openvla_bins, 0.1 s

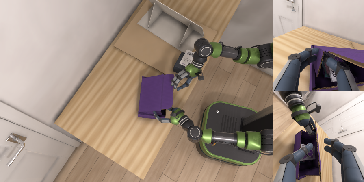R 212 -24 1196, -67 71 19, -58 -36 -73, 29, tips 0 -24 145, 12 23 146, -12 23 146. L 109 114 1251, -90 -16 41, 26 -94 21, 0, tips 0 7 144, 12 -7 145, -12 -11 146. Base. Camera 2144, 0 -33 -94

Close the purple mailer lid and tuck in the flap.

123 133 130 128 126 128 43 128 128 128 128 128 128 128 127 128 128 128 128 128 128 128 0 128 128 128 128 128 128 128 128 128 128 128 128
